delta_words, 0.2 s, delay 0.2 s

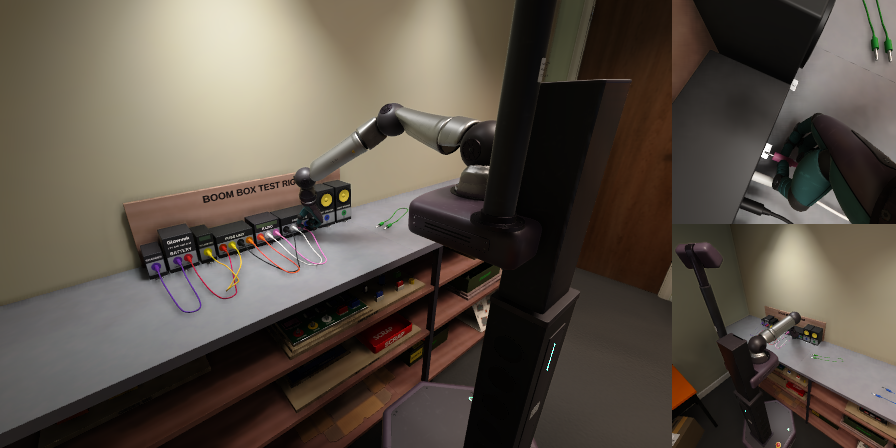R -146 484 1126, -52 85 -2, 74 47 48, 0, tips 18 36 106, 19 55 108, 7 46 63, -10 43 55, -22 42 50. Base. Camera 515, -1 38 92, 100 3 0

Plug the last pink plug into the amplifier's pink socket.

R left 5 up 1 away 8 tipnear 1 cw 2t501514493i503484488m500500500r500500499l500500499 B500500500
